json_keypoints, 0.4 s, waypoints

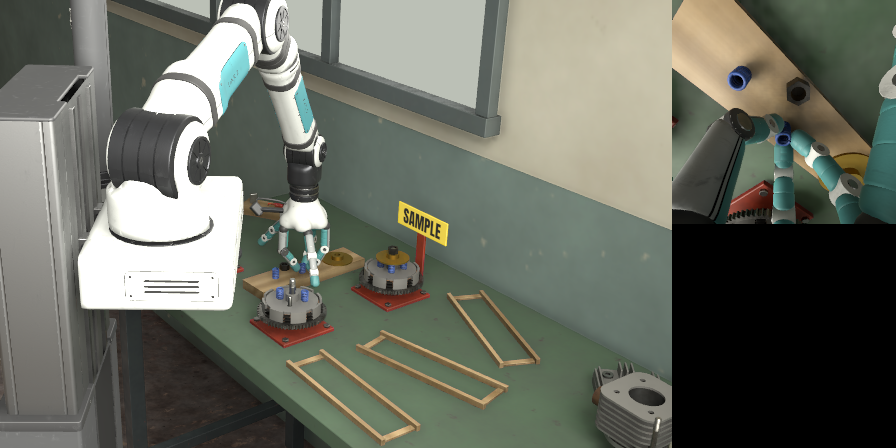R 274 566 41, 0 0 -100, 87 49 0, 12, tips 0 -14 147, 112 -36 129, 8 11 147, -8 11 147, -112 -36 129. Base. Camera 229 -1237 904, 6 92 -39, 100 -5 4
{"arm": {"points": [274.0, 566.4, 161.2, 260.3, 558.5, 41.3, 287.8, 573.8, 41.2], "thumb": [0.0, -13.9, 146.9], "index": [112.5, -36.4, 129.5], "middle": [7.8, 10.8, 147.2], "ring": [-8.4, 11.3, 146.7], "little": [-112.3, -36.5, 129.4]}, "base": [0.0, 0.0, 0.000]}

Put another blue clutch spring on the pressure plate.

{"arm": {"points": [274.3, 564.7, 184.1, 265.4, 559.5, 64.1, 283.1, 569.0, 64.1], "thumb": [0.0, -6.7, 142.7], "index": [101.7, -32.9, 138.6], "middle": [3.7, 4.9, 143.1], "ring": [-4.5, 6.5, 143.6], "little": [-102.1, -33.1, 138.0]}, "base": [-0.2, 0.0, 0.000]}
